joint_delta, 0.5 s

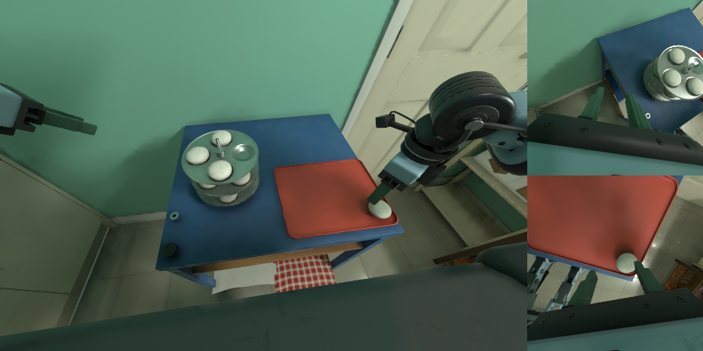R joints 128 72 -93 131 -85 92 -153, 390 -311 907, 0 0 -100, 52 -85 0, 66. L joints 134 72 -87 110 98 -67 2, 549 318 1030, 48 -36 -80, -61 -80 0, 40. Torso joints 355. Base. Camera 206 -10 1248, 60 -8 -79, -13 -99 0

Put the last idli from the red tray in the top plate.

R458567485499454476442500 L500500500501499500501500 B500500500
